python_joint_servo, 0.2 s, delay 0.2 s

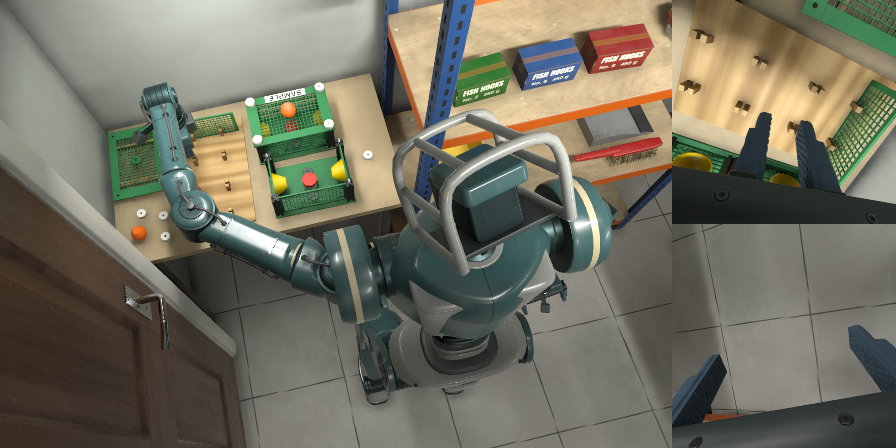R joints 22 34 -124 57 -131 32 -110, 56 -376 435, -29 -25 -92, -7 97 -24, 110. L joints 92 57 -93 53 92 -89 -85, 532 522 965, 0 0 -100, 99 16 0, 24. Torso joints 396. Base. Camera -282 257 2205, 39 -4 -92, -22 -97 -5
right.servo_j([0.388, 0.590, -2.159, 0.987, -2.285, 0.559, -1.918])
right.gripper.move(0.110)
left.servo_j([1.601, 0.997, -1.624, 0.917, 1.601, -1.558, -1.486])
left.gripper.move(0.024)
torso.move(0.396)
base.move(0.000, 0.000, 0.000)

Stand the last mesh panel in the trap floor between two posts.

left.servo_j([1.601, 0.995, -1.624, 0.913, 1.602, -1.557, -1.488])
base.move(0.011, 0.041, -0.092)
